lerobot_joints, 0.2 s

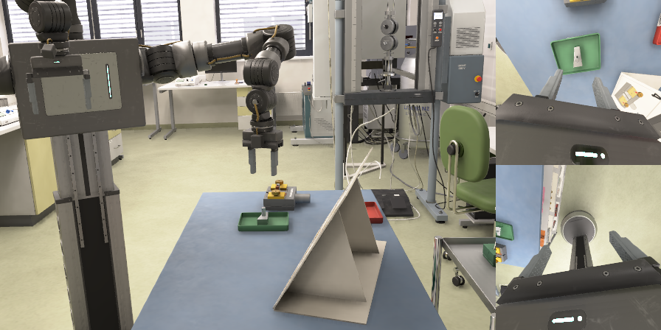R joints 152 7 -126 124 -35 39 -154, 379 -80 413, 0 0 -100, 0 -100 0, 110. L joints 117 69 -132 123 -71 -1 88, 380 454 172, 0 -1 -100, 79 61 -1, 57. Torso joints 848. Base. Camera 1673 -184 562, -88 40 -25, 42 90 -4
{"right_j1.pos": 152.5, "right_j2.pos": 7.3, "right_j3.pos": -126.2, "right_j4.pos": 123.5, "right_j5.pos": -34.5, "right_j6.pos": 39.3, "right_j7.pos": -154.2, "right_grip.pos": 100, "left_j1.pos": 116.5, "left_j2.pos": 69.4, "left_j3.pos": -131.7, "left_j4.pos": 123.0, "left_j5.pos": -71.0, "left_j6.pos": -0.9, "left_j7.pos": 87.6, "left_grip.pos": 52, "t1.pos": 847.6, "forward.pos": 0.0, "left.pos": 0.0, "turn_left.pos": 0.0}

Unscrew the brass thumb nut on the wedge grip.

{"right_j1.pos": 152.7, "right_j2.pos": 7.4, "right_j3.pos": -126.1, "right_j4.pos": 123.6, "right_j5.pos": -34.6, "right_j6.pos": 39.4, "right_j7.pos": -154.2, "right_grip.pos": 100, "left_j1.pos": 114.0, "left_j2.pos": 78.5, "left_j3.pos": -129.9, "left_j4.pos": 124.3, "left_j5.pos": -73.7, "left_j6.pos": -5.4, "left_j7.pos": 71.5, "left_grip.pos": 45, "t1.pos": 846.4, "forward.pos": 0.2, "left.pos": 0.0, "turn_left.pos": 0.0}
